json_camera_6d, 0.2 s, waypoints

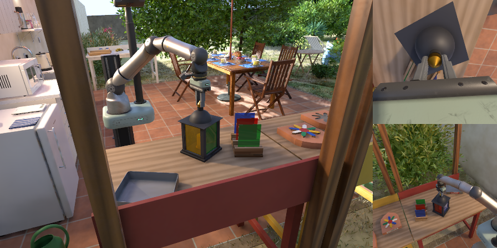R 68 -99 1143, 4 91 41, -50 -33 80, 27. Camera 649, -4 -91 -41
{"arm": {"position": [0.068, -0.099, 1.143], "rotation": [-0.864, 0.239, -0.442, -0.501, -0.334, 0.798], "gripper": 0.027}}

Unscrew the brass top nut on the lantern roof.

{"arm": {"position": [0.068, -0.099, 1.143], "rotation": [-0.543, 0.365, -0.756, -0.839, -0.188, 0.511], "gripper": 0.000}}
